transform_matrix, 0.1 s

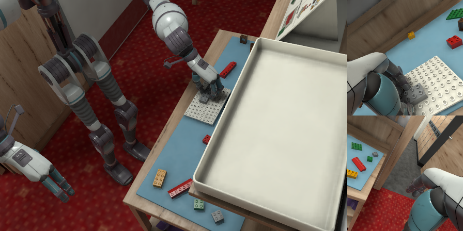R 428 -435 249, 1 1 -100, 100 1 1, 119, tips 21 -14 152, 30 130 154, 6 130 155. L 515 224 51, 4 0 -100, -99 -17 -4, 25, tips 21 -35 153, 33 -81 155, 10 -81 154. Base. Camera 1047 -470 1096, -44 40 -80, 78 62 -12
right matrix: -0.012 1.000 0.007 0.428 1.000 0.012 0.005 -0.435 0.005 0.007 -1.000 0.249; gripper: 0.119; thumb: 0.021 -0.014 0.152; index: 0.030 0.130 0.154; middle: 0.006 0.130 0.155
left matrix: 0.165 -0.986 0.036 0.515 -0.986 -0.166 0.000 0.224 0.006 -0.035 -0.999 0.051; gripper: 0.025; thumb: 0.021 -0.035 0.153; index: 0.033 -0.081 0.155; middle: 0.010 -0.081 0.154
base: 0.000 0.000 0.000

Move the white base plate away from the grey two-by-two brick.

right matrix: -0.012 1.000 0.007 0.428 1.000 0.012 0.005 -0.436 0.005 0.007 -1.000 0.248; thumb: 0.021 -0.013 0.152
left matrix: 0.165 -0.986 0.035 0.514 -0.986 -0.166 -0.001 0.223 0.007 -0.034 -0.999 0.051; gripper: 0.011; thumb: 0.026 -0.069 0.141; index: 0.032 -0.063 0.150; middle: 0.008 -0.065 0.148
